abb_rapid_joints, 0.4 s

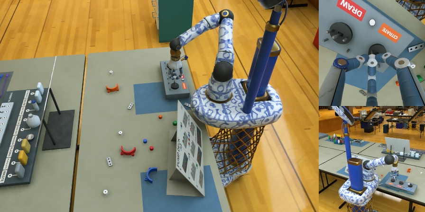R joints -69 -61 -97 133 -72 66 -73, 285 -239 926, 0 0 -100, 1 100 0, 15, tips 0 -15 146, 14 8 146, -13 8 146. Torso joints 579. Base. Camera 542 1174 2166, -7 -68 -73, -99 12 -1
MoveAbsJ [-69.1,-61.0,-96.9,133.1,-72.1,66.1,-72.8], vmax, fine, tool0;
g_MoveTo 14.9;
Set_thumb [0.0,-14.9,146.3];
Set_index [14.1,8.1,146.2];
Set_middle [-13.2,7.6,146.2];
Set_torso [579.0];
Set_base [0.0,0.0,0.0];

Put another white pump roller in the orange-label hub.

MoveAbsJ [-70.0,-61.4,-98.4,133.2,-73.6,65.3,-71.8], vmax, fine, tool0;
g_MoveTo 0.1;
Set_thumb [0.0,-5.8,142.2];
Set_index [1.8,1.6,140.2];
Set_middle [-1.3,0.5,140.3];
Set_base [0.1,0.0,0.0];
